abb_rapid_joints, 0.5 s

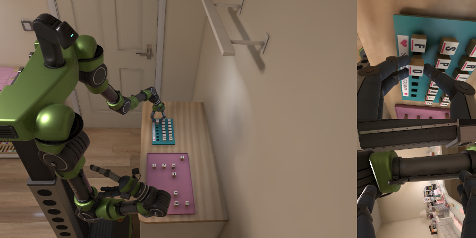R joints 17 0 129 0 108 0, 176 -249 582, -95 29 -11, 10 -4 -99, 126, tips 0 -75 146, 12 74 147, -12 74 147. L joints 58 24 51 42 -69 114, 418 598 57, -4 -24 -97, 100 -1 -4, 17, tips 0 17 144, 12 -17 146, -12 -17 146. Torso joints 785. Base. Camera 348 -781 1410, 12 71 -69, 99 -7 10
T_ROB_R: MoveAbsJ [17.3,-0.1,128.7,0.0,107.6,0.2], vmax, fine, tool0;
T_ROB_R: g_MoveTo 126.1;
T_ROB_R: Set_thumb [0.0,-74.8,145.6];
T_ROB_R: Set_index [11.5,73.6,146.7];
T_ROB_R: Set_middle [-11.5,73.6,146.7];
T_ROB_L: MoveAbsJ [57.6,24.4,50.7,41.7,-69.0,113.6], vmax, fine, tool0;
T_ROB_L: g_MoveTo 16.9;
T_ROB_L: Set_thumb [0.0,17.0,144.5];
T_ROB_L: Set_index [11.5,-17.2,146.2];
T_ROB_L: Set_middle [-11.5,-16.8,146.3];
Set_torso [784.7];
Set_base [0.0,0.0,0.0];

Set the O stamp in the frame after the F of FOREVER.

T_ROB_L: MoveAbsJ [57.7,26.0,45.6,42.9,-66.9,110.3], vmax, fine, tool0;
T_ROB_L: g_MoveTo 1.9;
T_ROB_L: Set_thumb [0.0,5.8,140.1];
T_ROB_L: Set_index [11.5,-7.8,143.1];
T_ROB_L: Set_middle [-11.5,-7.4,142.7];
